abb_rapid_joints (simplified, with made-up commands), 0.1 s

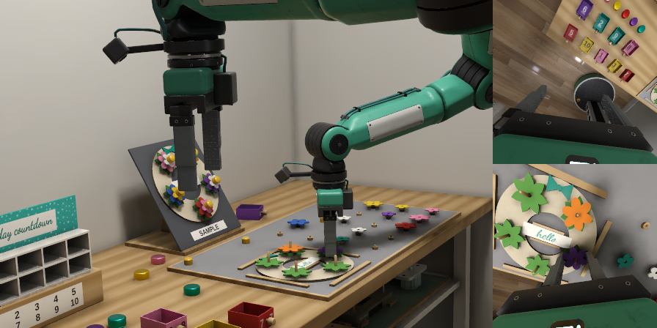R joints -2 32 -35 99 24 -78 28, 373 -250 35, 0 0 -100, 12 -99 0, 44. L joints 30 63 -44 116 64 -91 43, 467 363 310, 0 0 -100, 0 -100 0, 110. Torso joints 945. Base. Camera 236 1246 483, 19 -96 -18, -98 -19 -4
T_ROB_R: MoveAbsJ [-2.3,31.7,-35.2,98.6,24.4,-77.9,28.0], v10, fine, tool0;
T_ROB_R: g_MoveTo 44.1;
T_ROB_L: MoveAbsJ [30.0,62.9,-44.3,116.1,64.4,-90.7,42.7], v10, fine, tool0;
T_ROB_L: g_MoveTo 110.0;
Set_torso [945.1];
Set_base [0.0,0.0,0.0];

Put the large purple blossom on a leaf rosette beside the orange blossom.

T_ROB_R: MoveAbsJ [-2.3,31.7,-35.2,98.5,24.4,-77.9,28.0], v10, fine, tool0;
T_ROB_R: g_MoveTo 41.1;
Set_base [0.1,0.1,0.0];
